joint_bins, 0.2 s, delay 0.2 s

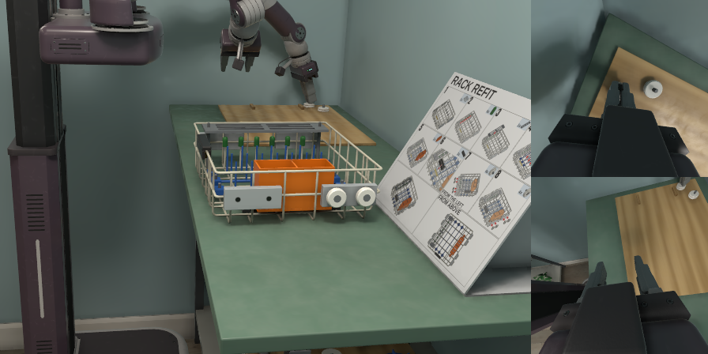R joints -15 -1 75 85 85 46 -150, 342 55 198, 0 74 -67, 100 0 0, 52. L joints 23 89 -1 40 6 31 -12, 646 423 38, 34 9 -94, 26 -97 0, 7. Torso joints 874. Base. Camera 93 -1662 459, 19 93 -31, 98 -18 4

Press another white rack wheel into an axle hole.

128 128 128 128 128 128 128 142 128 125 129 131 128 127 128 1 128 128 128 128
